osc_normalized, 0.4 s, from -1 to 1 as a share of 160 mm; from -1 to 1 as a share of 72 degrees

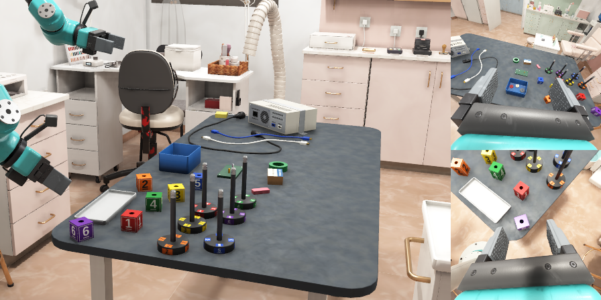R 383 -532 148, 73 11 -67, 27 -96 13, 70. L 574 18 383, 88 -41 -22, -43 -90 -2, 94. Camera 393 -1702 563, 29 91 -29, 96 -29 3

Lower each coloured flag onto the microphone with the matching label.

[0.046, 0.024, -0.211, 0.001, 0.180, 0.077, -0.49, 0.000, 0.000, 0.000, 0.000, 0.000, 0.000, -1.00]
